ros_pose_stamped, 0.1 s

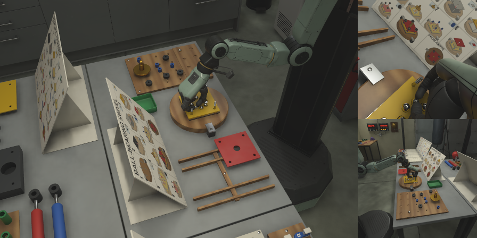R 517 -234 34, -7 2 -100, 96 -26 -7, 2, tips 22 39 129, 24 68 131, 8 54 78, -14 51 69. Base. Camera 1275 382 1071, -49 -45 -75, -67 75 -2
pose: {position: {x: 0.5173, y: -0.2335, z: 0.0337}, orientation: {x: -0.794, y: -0.607, z: 0.022, w: 0.029}}
gripper: {position: 0.0025}
thumb: {thumb_x: 0.0220, thumb_y: 0.0391, thumb_z: 0.1290}
index: {index_x: 0.0245, index_y: 0.0677, index_z: 0.1308}
middle: {middle_x: 0.0084, middle_y: 0.0537, middle_z: 0.0778}
ring: {ring_x: -0.0140, ring_y: 0.0510, ring_z: 0.0689}
base: {forward: 0.0000, left: 0.0000, turn_left: 0.000}

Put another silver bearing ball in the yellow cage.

gripper: {position: 0.0039}
thumb: {thumb_x: 0.0220, thumb_y: 0.0382, thumb_z: 0.1287}
index: {index_x: 0.0245, index_y: 0.0687, index_z: 0.1308}
middle: {middle_x: 0.0084, middle_y: 0.0536, middle_z: 0.0755}
ring: {ring_x: -0.0140, ring_y: 0.0508, ring_z: 0.0679}
base: {forward: 0.0001, left: 0.0000, turn_left: 0.000}
